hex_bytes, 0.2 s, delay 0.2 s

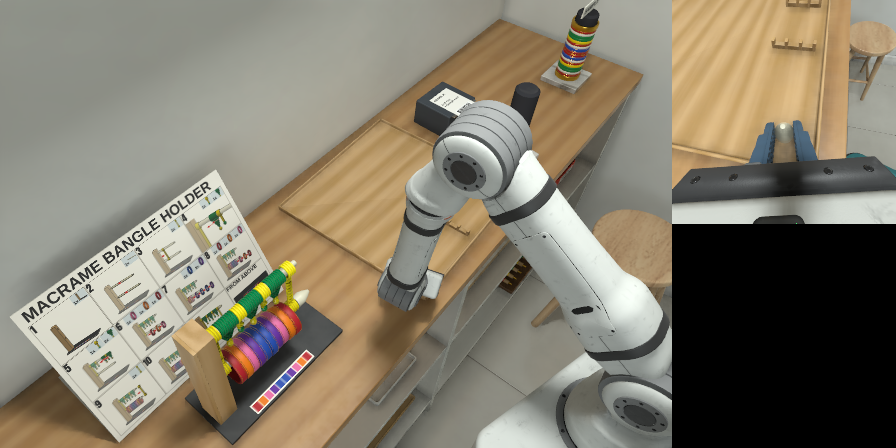R 179 993 716, 29 70 65, 91 0 -41, 22. Base. Camera 1015, 0 76 65, 100 0 0

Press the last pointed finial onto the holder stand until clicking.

8557FE7AC800800800FFF800800800
